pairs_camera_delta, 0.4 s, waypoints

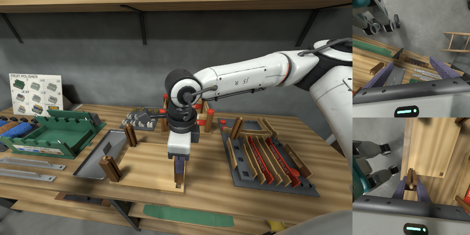R 13 151 382, 1 80 60, 12 -59 80, 32. L -464 136 199, 0 80 60, -94 20 -27, 128. Base. Camera 526, 0 -80 -60

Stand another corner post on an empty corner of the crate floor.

R: position x=-3 y=+4 z=+2 rotation rx=-0.1 ry=+0.3 rz=+0.4 grip=-12 | L: position x=+0 y=+0 z=+0 rotation rx=+0.0 ry=+0.0 rz=+0.0 | base forward=-1 left=+0 turn_left=+0.0
